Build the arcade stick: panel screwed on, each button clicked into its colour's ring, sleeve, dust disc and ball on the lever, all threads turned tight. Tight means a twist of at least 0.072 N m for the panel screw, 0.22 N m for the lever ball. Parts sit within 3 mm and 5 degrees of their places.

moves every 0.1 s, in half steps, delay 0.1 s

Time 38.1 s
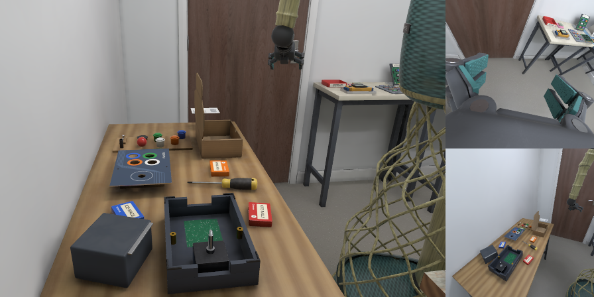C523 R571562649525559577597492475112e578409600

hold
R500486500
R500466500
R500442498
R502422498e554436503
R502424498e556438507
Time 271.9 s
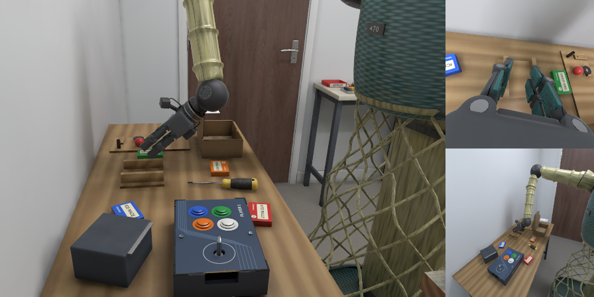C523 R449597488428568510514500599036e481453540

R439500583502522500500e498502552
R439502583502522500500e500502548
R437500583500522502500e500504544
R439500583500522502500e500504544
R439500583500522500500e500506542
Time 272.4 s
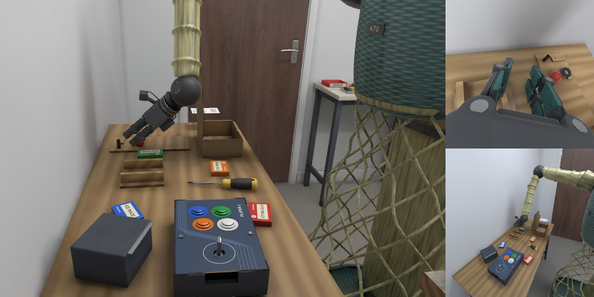C523 R431598510431568525534500594036e480453554

R439502581500522500500e501510538
R439502583500522502500e501510536
R441502581502522502500e501512536
R446506574500520500500e499518530
R455514562500516500500e498520520
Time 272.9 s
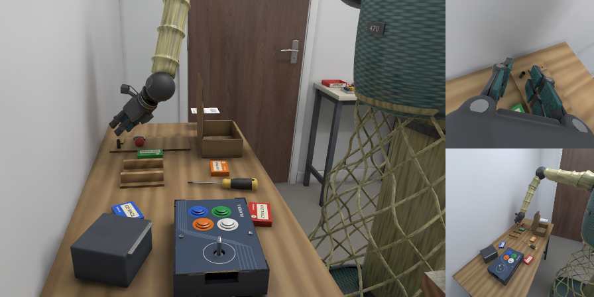C523 R415599532437568539553500585036e480457564

R470526542500510500500e495528508
R484532519e494532499
R496522504500502502500
R500506498
hold
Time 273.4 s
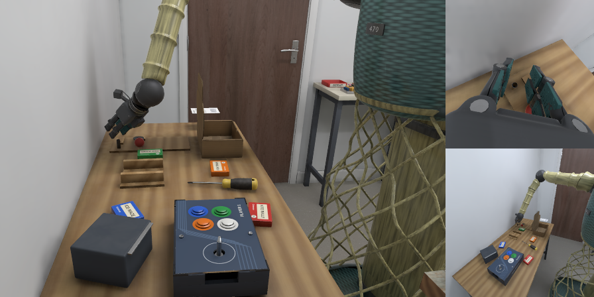C523 R410605538439567542557500582036e479462565

hold
hold
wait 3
R502498498
hold
hold
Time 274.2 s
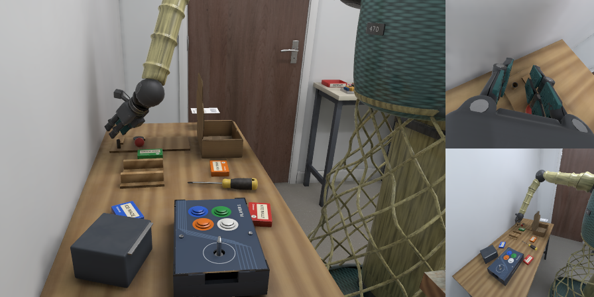C523 R410605538439567542557501582036e479462565

hold
R502516498500500500488
R502532496
R500538498
R498530500
R502516500
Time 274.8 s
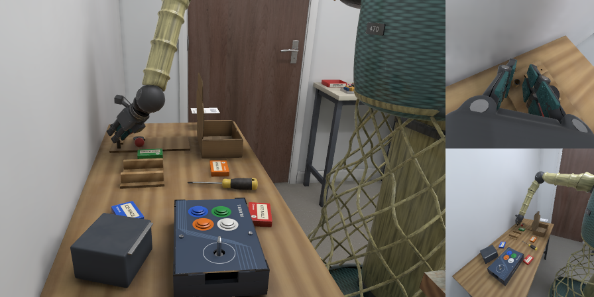C523 R410611537439567542557500582024e478467562

hold
hold
R500498500500500500484
hold
hold
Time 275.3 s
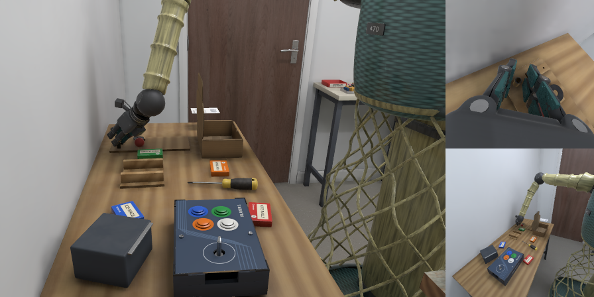C523 R411612537439567542557501582013e478468562

hold
hold
hold
R500478498502500500505e503486510
R503460494502498500500
R516460473500494498500
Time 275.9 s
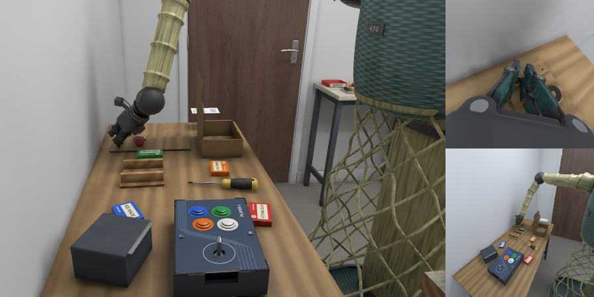C523 R410608537439567542556500583012e479465563

R532474449498488498500
R543480425498484498500e502476478
R548484412500480496500e501482470
R552486408500478496500e501480464
R554486410498478496500e501482460
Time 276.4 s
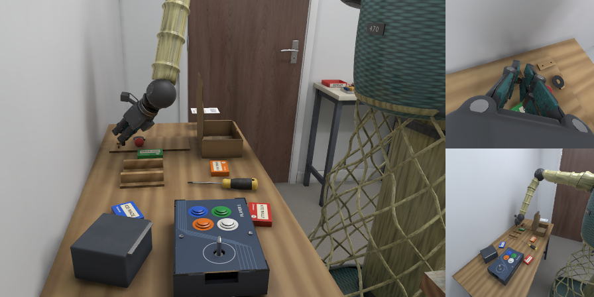C523 R422603518435569532543499590012e479458556

R554486408498478496500e501482460
R552486406498478496500e502486456
R552486406498478496500e504484456
R552486408498478496500e504486456
R552484408498478496500e504488454
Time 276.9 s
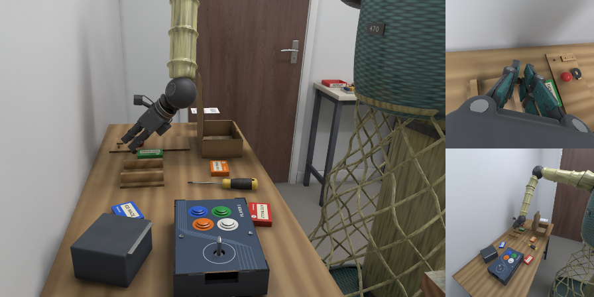C523 R437599493432572517523499597012e480454544

R552486410498478496500e506488452
R554486408498478496500e508486453
R554486408498478496500e508490451
R552484408500480498500e509488447
R552484408500480498500e509492447
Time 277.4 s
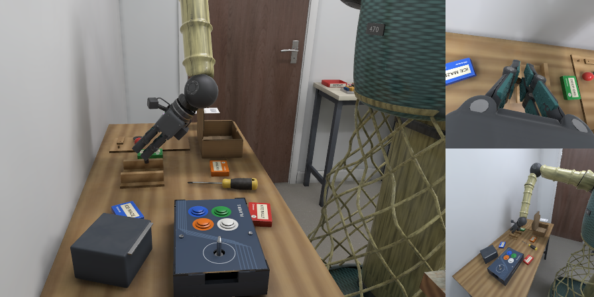C523 R451595468433574503504499600012e483450531

R554486408498478500500e511494447
R554486408498478500500e513494447
R552486410498478502500e513498447
R550484408498478502500e515496443
R552486408498478504500e517496441
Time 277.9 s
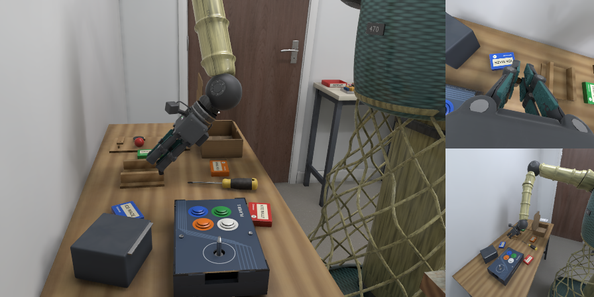C523 R466591444433573488484500599012e486449515

R554484408498478504500e519498441
R554484408500478504500e519498443
R552484408500478504500e521498442
R552486408498478504500e523500442
R554486408498476502500e525498446
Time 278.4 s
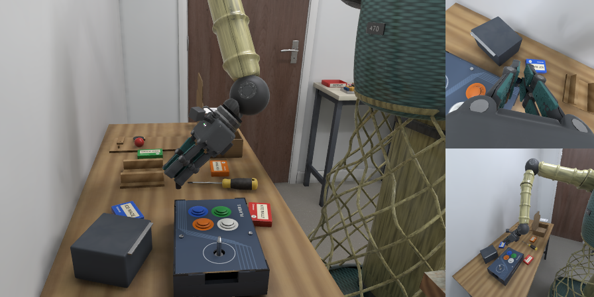C523 R480587419434571474464500593012e492448499

R554486410498478502500e525498448
R554484410498478504500e527500446
R554484408498478504500e529500444
R554486408498478504500e529500448
R550492414498480504500e526506452
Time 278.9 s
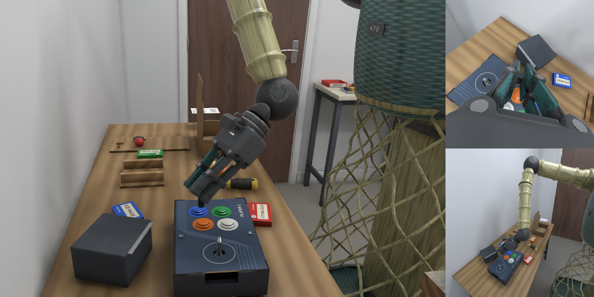C523 R495583395439568460446500584012e500448484

R542502427500482502500e524512456
R528518452500486502500e513522469
R514530475
R507524493
hold
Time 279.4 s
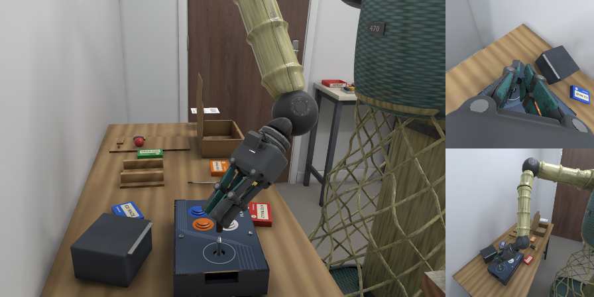C523 R502587383442567454438500579012e504453476

R500500502
hold
hold
hold
hold
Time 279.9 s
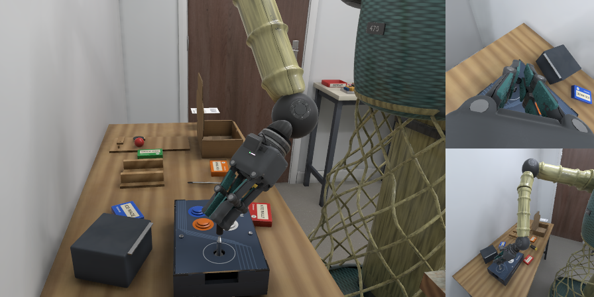C523 R502587383442567454438500579012e504453476

R500500502
hold
hold
hold
R502512500
R502524500
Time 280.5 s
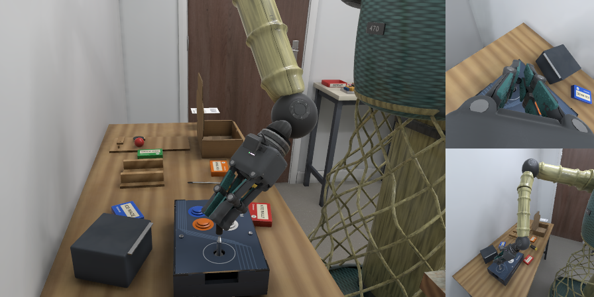C523 R502588384442567454438500579012e504454476

R502524500
R500516500
R500510500
R500508500
R500506500
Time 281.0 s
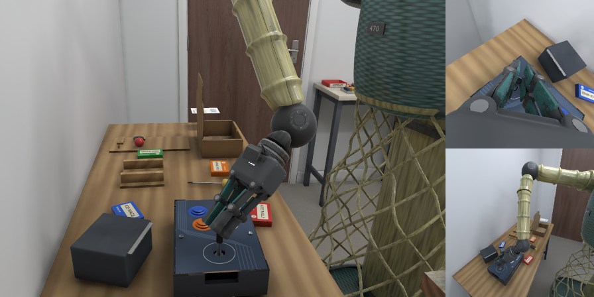C523 R502593384442567454438500579012e503458475

hold
hold
hold
R500516500e494518503
R500530500
R500532500
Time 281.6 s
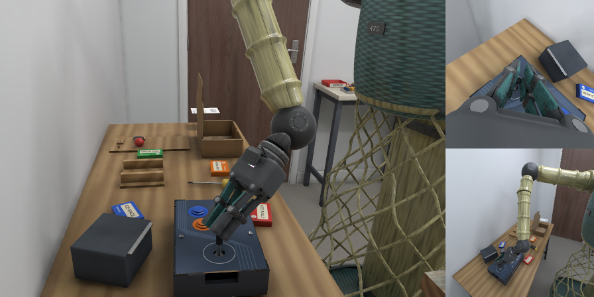C523 R502596384442567454438500579012e503461475

R500522500500500500516
R502514500
hold
hold
R500494500
